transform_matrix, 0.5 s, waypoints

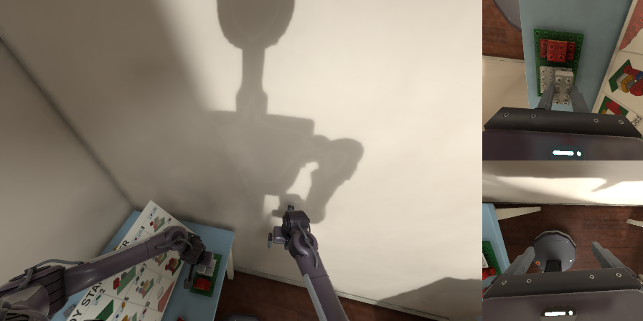R 421 -139 147, 0 0 -100, 0 -100 0, 110. L 347 196 64, 8 -1 -100, 8 100 0, 30. Base. Camera 137 10 872, 73 8 -68, 10 -99 0
right matrix: 1.000 0.000 -0.002 0.421 0.000 -1.000 -0.001 -0.139 -0.002 0.001 -1.000 0.147; gripper: 0.110
left matrix: -0.993 0.077 0.084 0.347 0.077 0.997 -0.006 0.196 -0.085 0.000 -0.996 0.064; gripper: 0.030
base: 0.000 0.000 0.000

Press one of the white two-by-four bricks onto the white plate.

right matrix: 1.000 -0.001 -0.001 0.421 -0.001 -1.000 0.000 -0.139 -0.001 0.000 -1.000 0.147
left matrix: -0.992 0.093 0.087 0.346 0.093 0.996 -0.005 0.197 -0.087 0.003 -0.996 0.051; gripper: 0.019
